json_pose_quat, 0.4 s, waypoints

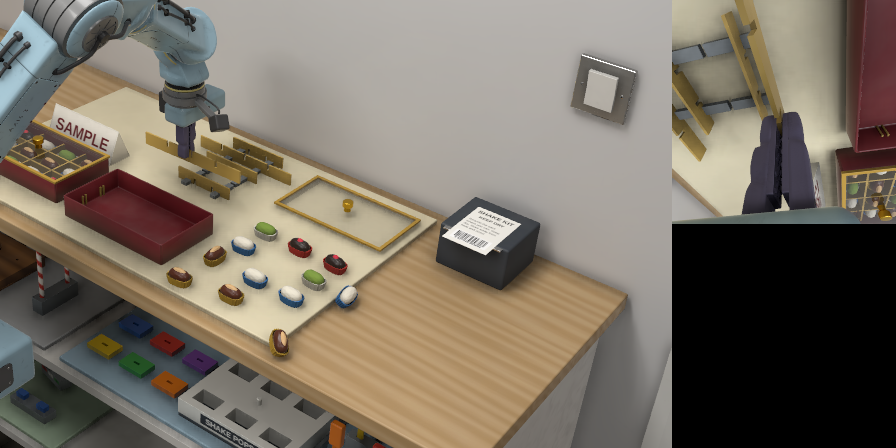R 542 -81 974, 0 -2 -100, -100 0 0, 2. Camera -643 -1139 1850, 71 45 -54, 58 -81 8
{"arm": {"position": [0.542, -0.081, 0.974], "rotation": [0.005, 0.706, -0.708, 0.008], "gripper": 0.002}}

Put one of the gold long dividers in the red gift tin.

{"arm": {"position": [0.408, -0.081, 0.967], "rotation": [0.015, 0.706, -0.708, 0.017], "gripper": 0.000}}
